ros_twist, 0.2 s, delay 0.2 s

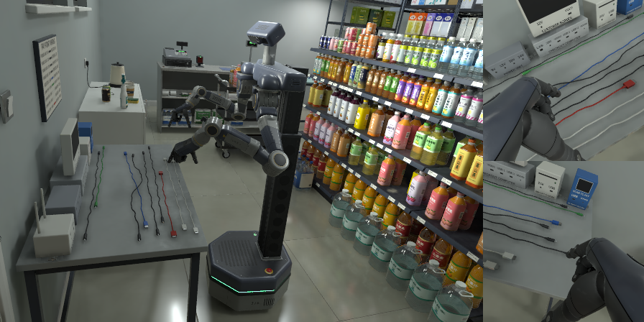R 445 -270 157, 0 34 -94, 100 0 0, 72, tips 15 -12 123, 15 106 124, 6 44 74, -10 40 67, -21 39 60. L 442 272 157, 0 -34 -94, -100 -1 0, 72, tips 15 12 123, 15 -106 124, 6 -44 74, -10 -40 66, -21 -39 60. Base. Camera 505 1708 752, -21 -91 -37, -98 18 10

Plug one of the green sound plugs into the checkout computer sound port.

right_twist: {linear: {x: 0.000, y: 0.000, z: 0.000}, angular: {x: 0.00, y: 0.00, z: 0.00}}
right_gripper: {position: 0.072}
right_thumb: {thumb_x: 0.000, thumb_y: 0.000, thumb_z: 0.000}
right_index: {index_x: 0.000, index_y: 0.000, index_z: 0.000}
right_middle: {middle_x: 0.000, middle_y: 0.000, middle_z: 0.000}
right_ring: {ring_x: 0.000, ring_y: 0.000, ring_z: 0.000}
right_little: {little_x: 0.000, little_y: 0.000, little_z: 0.000}
left_twist: {linear: {x: 0.000, y: 0.000, z: 0.000}, angular: {x: 0.00, y: 0.00, z: 0.00}}
left_gripper: {position: 0.072}
left_thumb: {thumb_x: 0.000, thumb_y: 0.000, thumb_z: 0.000}
left_index: {index_x: 0.000, index_y: 0.000, index_z: 0.000}
left_middle: {middle_x: 0.000, middle_y: 0.000, middle_z: 0.000}
left_ring: {ring_x: 0.000, ring_y: 0.000, ring_z: 0.000}
left_little: {little_x: 0.000, little_y: 0.000, little_z: 0.000}
cmd_vel: {linear: {x: 0.212, y: 0.215}, angular: {z: 0.12}}
